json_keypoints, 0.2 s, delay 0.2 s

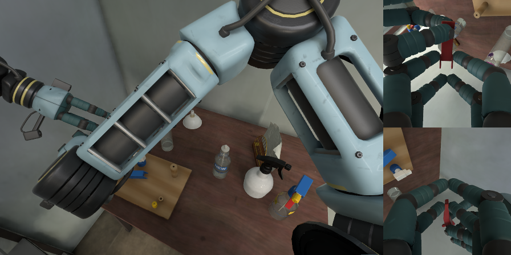R 448 91 295, 78 16 -61, 45 55 71, 0, tips 18 -5 130, 19 8 130, -19 8 131, -19 -10 131. L 492 44 325, -30 -75 -59, 78 16 -60, 15, tips 18 15 131, 19 -16 131, -19 -7 131, -19 7 131. Base. Head -23 47. Camera 128 -30 639, 63 -27 -73, -39 -92 0
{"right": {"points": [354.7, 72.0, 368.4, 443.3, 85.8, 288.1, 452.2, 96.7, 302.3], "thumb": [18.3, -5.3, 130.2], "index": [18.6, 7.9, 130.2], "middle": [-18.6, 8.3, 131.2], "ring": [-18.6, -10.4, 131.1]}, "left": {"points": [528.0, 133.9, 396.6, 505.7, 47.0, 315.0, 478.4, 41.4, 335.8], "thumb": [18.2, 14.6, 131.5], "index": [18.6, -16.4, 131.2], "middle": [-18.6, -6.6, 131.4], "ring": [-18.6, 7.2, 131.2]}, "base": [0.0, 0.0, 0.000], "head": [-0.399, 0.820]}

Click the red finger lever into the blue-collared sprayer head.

{"right": {"points": [354.9, 71.9, 368.2, 443.5, 85.6, 287.8, 452.5, 96.6, 302.2], "thumb": [18.3, -3.3, 129.4], "index": [18.6, 4.0, 128.7], "middle": [-18.6, 1.9, 128.8], "ring": [-18.6, -4.7, 128.9]}, "left": {"points": [528.0, 133.9, 396.5, 499.8, 45.7, 319.4, 484.1, 42.6, 331.4], "thumb": [18.1, -18.8, 109.9], "index": [18.6, 29.8, 95.0], "middle": [-18.6, 34.6, 92.6], "ring": [-18.6, -34.0, 93.3]}, "base": [0.2, -0.1, 0.000]}
